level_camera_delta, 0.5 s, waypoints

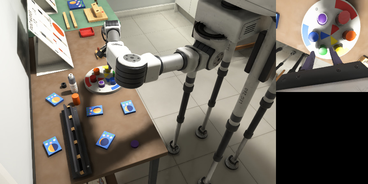R -110 710 893, -1 100 0, -89 -1 46, 48. Base. Camera 1534, 0 70 72, 100 -1 0

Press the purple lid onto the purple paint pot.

R525468401500500500500 B500500500
